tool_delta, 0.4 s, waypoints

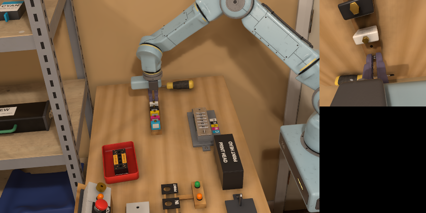R -75 868 1302, 0 100 0, -100 0 -5, 7. Base. Camera 1755, -4 57 82, 100 7 0

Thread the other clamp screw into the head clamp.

R501499476500500501493 B500500500
